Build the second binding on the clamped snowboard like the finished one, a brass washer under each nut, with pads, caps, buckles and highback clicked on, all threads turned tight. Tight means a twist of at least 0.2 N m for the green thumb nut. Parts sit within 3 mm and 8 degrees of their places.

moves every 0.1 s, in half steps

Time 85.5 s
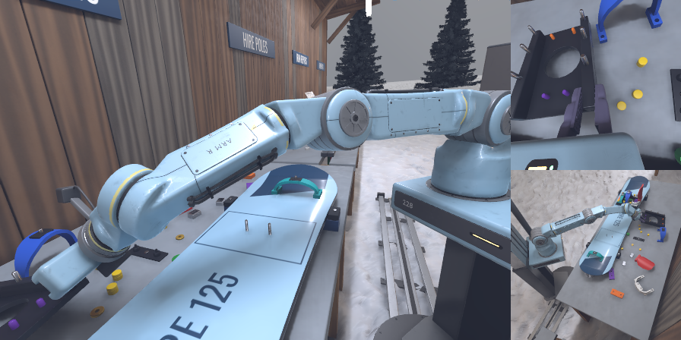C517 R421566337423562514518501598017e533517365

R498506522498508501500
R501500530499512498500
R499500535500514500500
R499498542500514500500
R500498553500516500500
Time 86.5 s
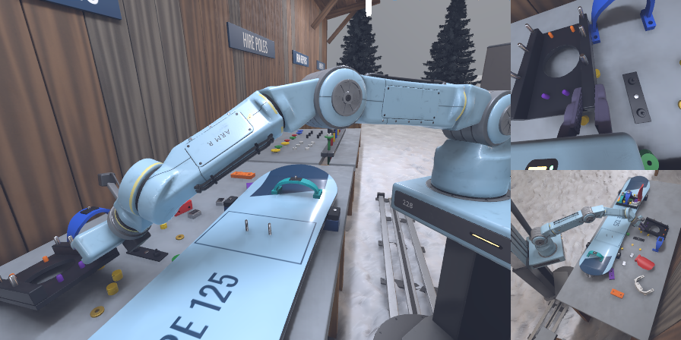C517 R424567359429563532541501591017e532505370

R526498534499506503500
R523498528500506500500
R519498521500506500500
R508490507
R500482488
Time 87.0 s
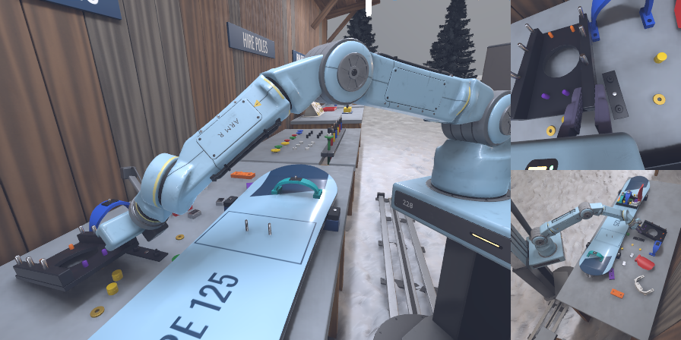C517 R430567365431563535545500589017e534496371

R499470478
R503462477
R508460477
R507466480
R504478486
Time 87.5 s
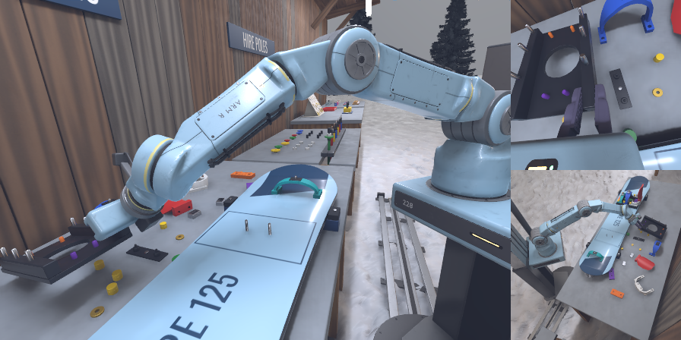C517 R431558360431563535545501589017e536492369

hold
hold
hold
R507468496500500504500
R518442492500502504500
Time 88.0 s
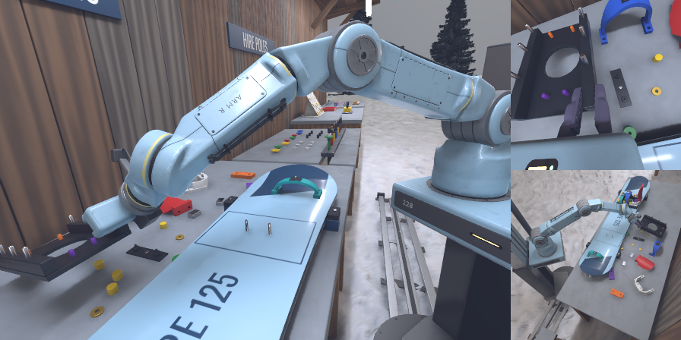C517 R431555359430563535545500589017e537490369

R547440482502508503500
R576466475505512504500
R593486465504514507500
R601498463504516507500
R604506464506516506500
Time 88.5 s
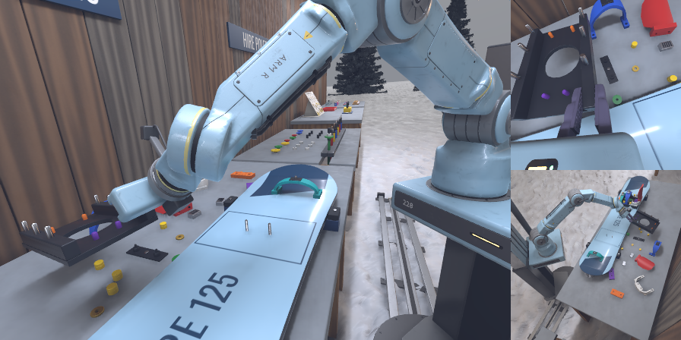C517 R451547352433559544555500584017e550474359

R606506463506516506500
R602506465505516509500
R603506462505516509500
R605506461507514508500
R605506461507514508500
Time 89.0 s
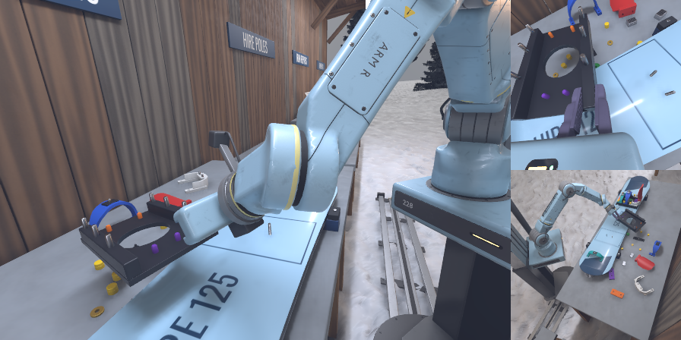C517 R479549342437554556566499575017e566468344

R604506464507514508500
R603508462508514509500
R595514464506514510500
R585528468505512509500
R560546480506508506500
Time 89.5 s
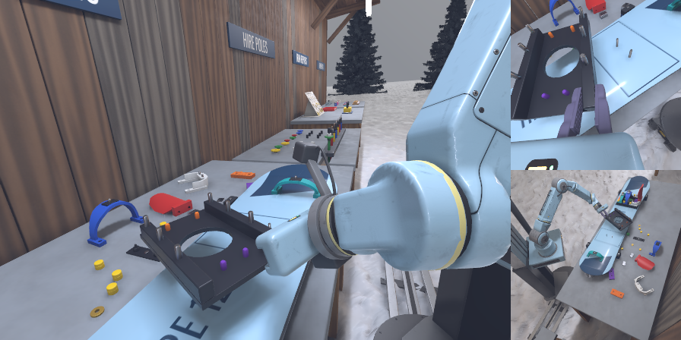C517 R505553333442547566575501566017e581469331

R533560488
R511558496502502503500
R503548498
R500536500
R498524501
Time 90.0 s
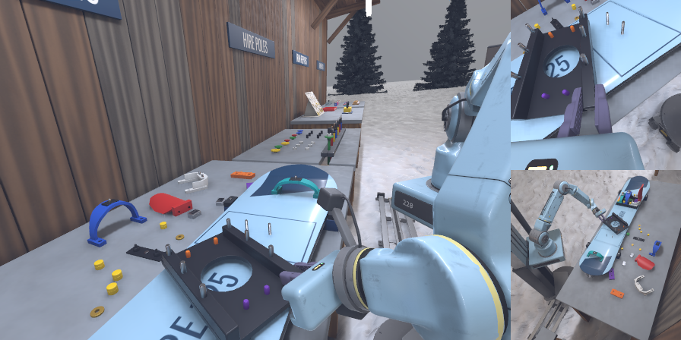C517 R510567331442545568577501564017e582479324

R500512500
Re492504502
hold
hold
R500506500501500497510
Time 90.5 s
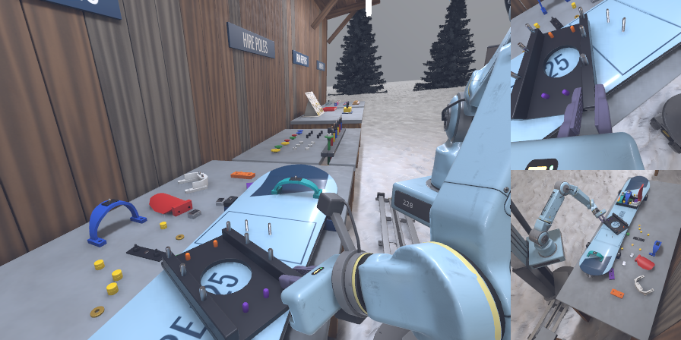C517 R509568331442545568577502564017e580479324

R500506500501500497506
hold
hold
R502498499
R509490492501500502500
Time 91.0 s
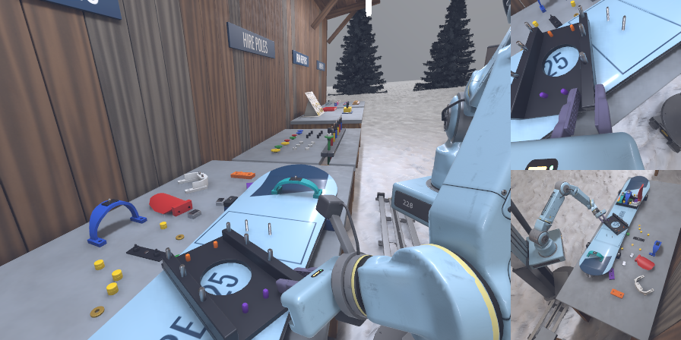C517 R509568331443545568577501564023e580480325

R517480486
R526478476499500503500
R525480472
R516486479
hold
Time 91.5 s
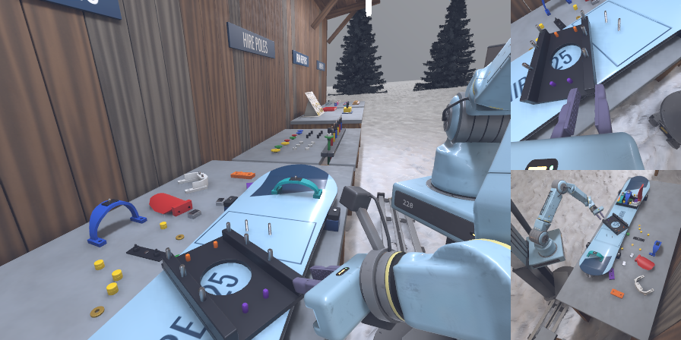C517 R515563325442544568577502564023e585477323

R500500500502500499500
hold
R498498497500498500504
R480488477494486497500
R461476456487470494500
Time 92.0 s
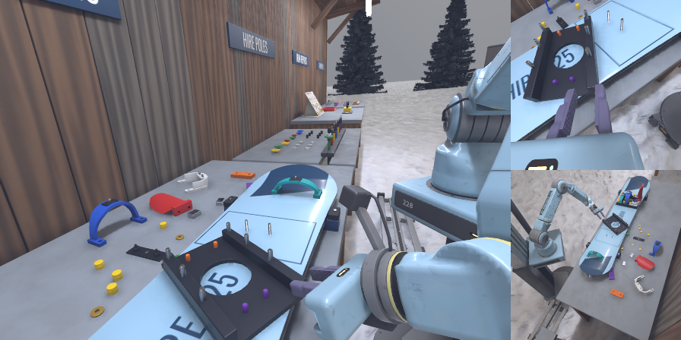C517 R513562323439546565574502567027e585476324

R442468439484456488500
R433464430483446487500
R428464430486438487500
R429464432491432489500
R439468441496432489500
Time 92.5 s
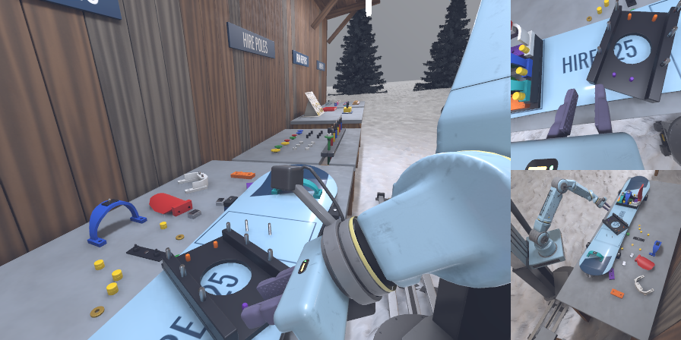C517 R496553306423559523532505595027e578466335

R447474452501434490500
R456476458507430492500
R462480462510426494500
R474482471513426495500
R484486479516432496500
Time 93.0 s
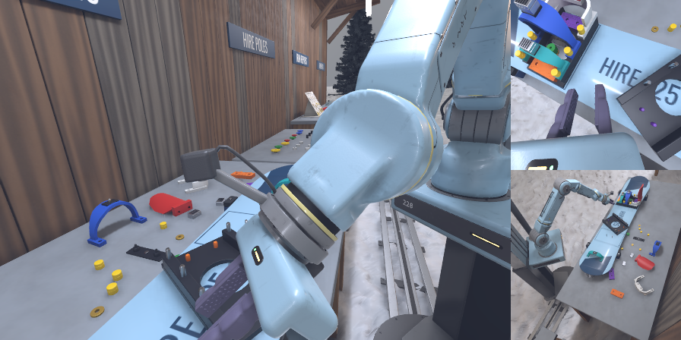C517 R485547295427565479469497595027e570460348

R492486486520434498500
R497486495521436500500
R502492503520450498500
R506502510517466497500
R511508507517474497500
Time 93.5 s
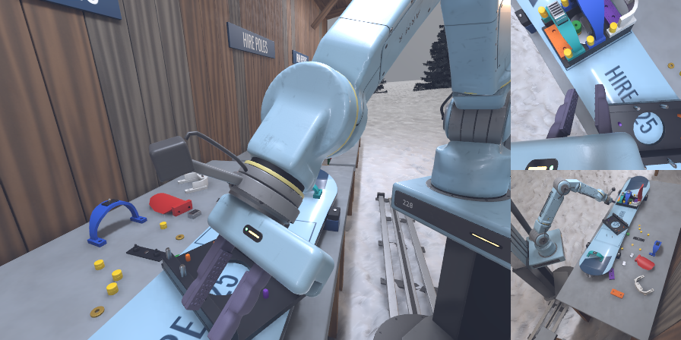C517 R485545294444572458428482567027e571459349

R507512524521466497500
R512514530529450498500
R513518543535440496500
R514522557537436497500
R514522566539438496500
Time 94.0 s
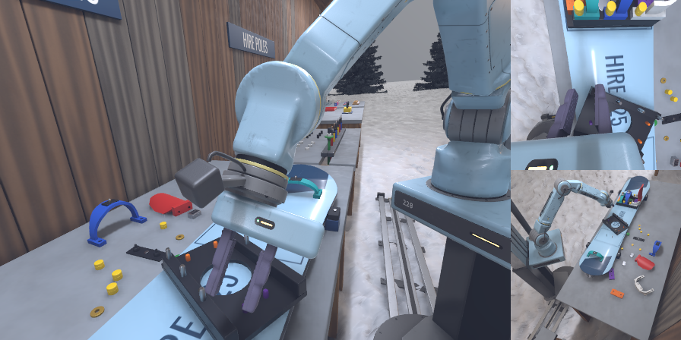C517 R488549304466585459406472520027e568459352

R513518571538442494500
R512514578538444494500
R511512584537446493500
R508510592538446490500
R508510595539446487500
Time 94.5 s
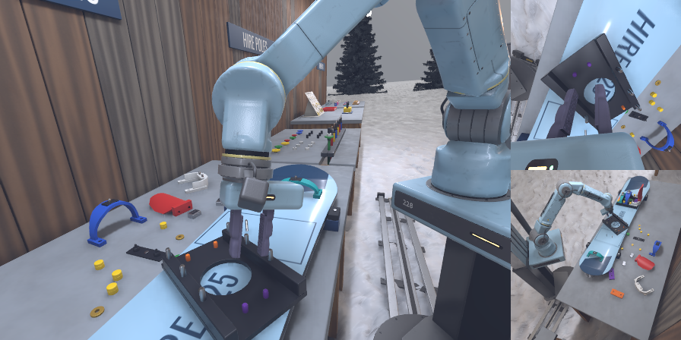C517 R492553327488597480410481461027e564459357

R506516588533452486500
R508522574527462487500
R503530546517478493500
R501536518
R501528502502498499500
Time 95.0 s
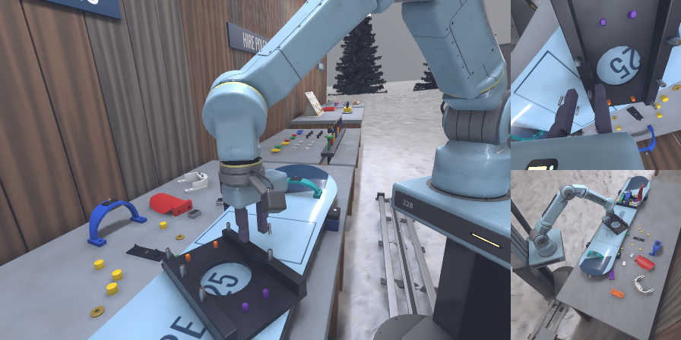C517 R493559343500600498424499435027e559462360

hold
hold
hold
R500522504502504499500
R502542508504506500500
